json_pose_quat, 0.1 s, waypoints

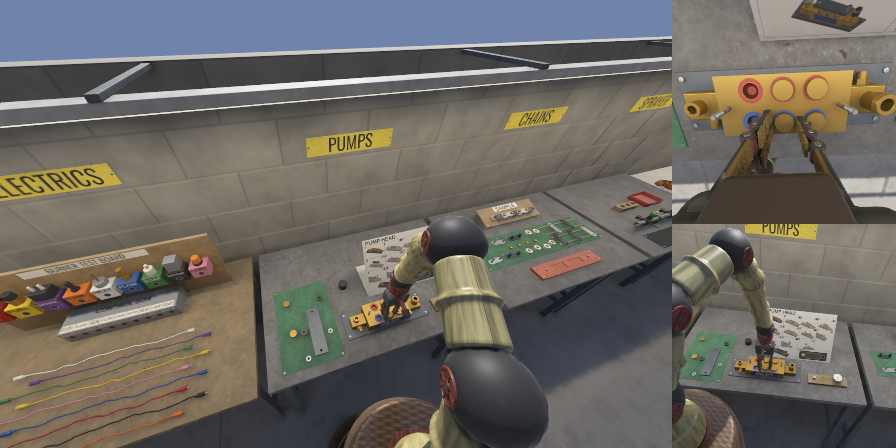R 527 -14 77, 0 0 -100, 35 -94 0, 37. Base. Camera 62 197 1058, 72 5 -69, 7 -100 0
{"arm": {"position": [0.527, -0.014, 0.077], "rotation": [0.001, 0.984, 0.180, -0.002], "gripper": 0.037}, "base": [0.000, 0.000, 0.000]}

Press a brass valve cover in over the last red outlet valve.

{"arm": {"position": [0.527, -0.004, 0.107], "rotation": [0.004, 0.984, 0.179, 0.002], "gripper": 0.044}}
